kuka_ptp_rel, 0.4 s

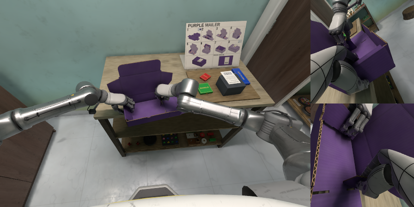R joints 35 42 -58 109 30 -44 4, 629 -87 863, 35 0 -94, 42 89 15, 0, tips 18 44 132, 18 56 135, 7 49 68, -11 47 60. L joints 43 52 -62 108 82 -42 -29, 564 121 850, 2 -13 -99, -17 98 -13, 28, tips 17 -41 133, 25 -85 135, 6 -86 136, -11 -85 131. Torso joints 785. Base. Head -5 52. Camera 129 -6 1476, 61 -6 -79, -9 -100 0

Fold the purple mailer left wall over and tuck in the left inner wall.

R: SET_index({index_x -0.2, index_y 1.1, index_z 1.0})
L: PTP_REL {A1 -0.87, A2 0.38, A3 1.01, A4 -0.22, A5 2.65, A6 1.29, A7 -2.84}
L: GRIP(8.2)
L: SET_thumb({thumb_x 1.1, thumb_y -9.7, thumb_z -4.7})
L: SET_index({index_x -0.2, index_y 6.7, index_z -1.1})
L: SET_middle({middle_x 0.4, middle_y 4.3, middle_z -1.0})
L: SET_ring({ring_x 0.0, ring_y 4.1, ring_z -0.6})
